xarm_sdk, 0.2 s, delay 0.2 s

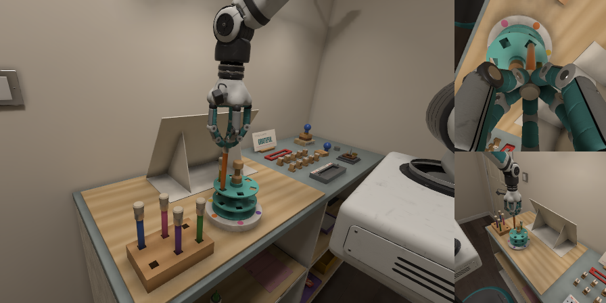R 474 95 250, -1 -1 -100, 92 -40 0, 15, tips 0 -16 146, 15 -5 146, 9 12 147, -9 13 146, -15 -5 147. Base. Camera 111 480 420, 64 -69 -35, -71 -70 8
arm.set_servo_cartesian([474.3, 94.9, 250.4, -179.8, 0.5, 66.3])
arm.set_gripper_position(80)
arm.move_thumb(0.0, -15.7, 146.4)
arm.move_index(14.5, -4.7, 146.2)
arm.move_middle(8.8, 12.0, 147.3)
arm.move_ring(-9.3, 12.6, 146.3)
arm.move_little(-15.2, -4.7, 146.9)
base.move(0.0, 0.0, 0.0)

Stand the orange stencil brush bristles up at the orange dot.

arm.set_servo_cartesian([473.3, 95.1, 218.5, -179.5, 1.0, 66.3])
arm.set_gripper_position(3)
arm.move_thumb(0.0, -6.7, 141.9)
arm.move_index(3.6, -1.0, 140.0)
arm.move_middle(0.3, -0.4, 138.9)
arm.move_ring(-1.7, 2.4, 139.8)
arm.move_little(-1.9, -1.0, 139.3)
